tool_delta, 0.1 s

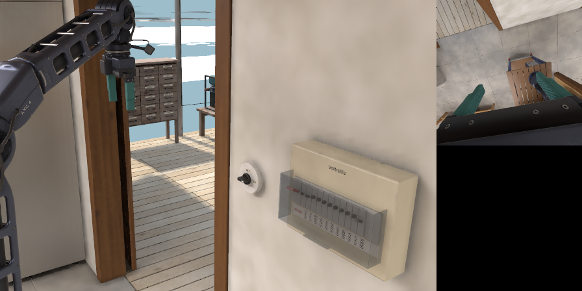R -259 259 1208, 1 100 2, 56 1 -83, 110. Camera 1841, 0 30 95, 100 -1 0

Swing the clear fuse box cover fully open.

R508533524507512504478
